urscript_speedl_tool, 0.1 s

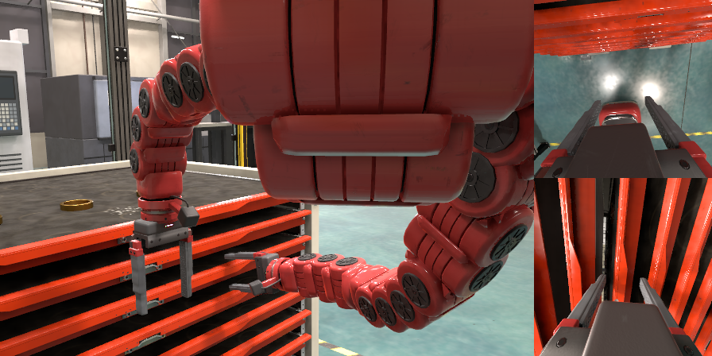R -87 387 1086, -74 19 65, 14 98 -12, 62. L -175 315 760, 0 100 0, 66 0 75, 80. Camera 380, 0 15 99, 100 1 0

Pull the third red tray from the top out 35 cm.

speedl(in_tool([-0.003, 0.003, 0.088, 0.00, 0.00, 0.00]), a=5) # right
rq_move(57) # right
speedl(in_tool([-0.001, 0.001, 0.000, 0.00, 0.00, 0.00]), a=5) # left
rq_move(0) # left
